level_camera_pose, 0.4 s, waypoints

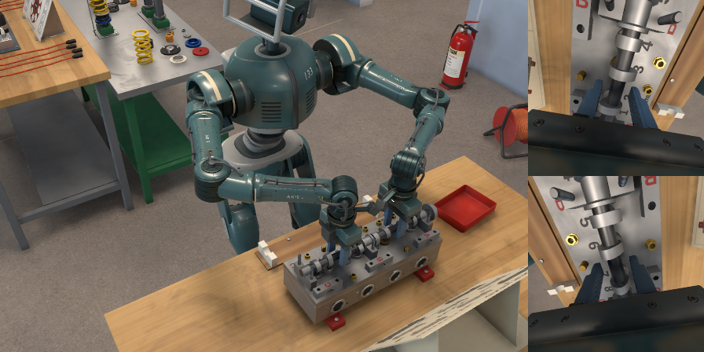R 168 1016 904, 0 100 1, 50 0 -86, 40. L 327 1015 996, 0 100 0, -50 0 87, 40. Base. Camera 1162, -1 64 77, 100 2 0
R542754476500600501550500414040 L582754499500600500450500587040 B500500500

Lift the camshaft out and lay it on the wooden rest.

R542756476500600500550500414040 L582756499500600500450500587040
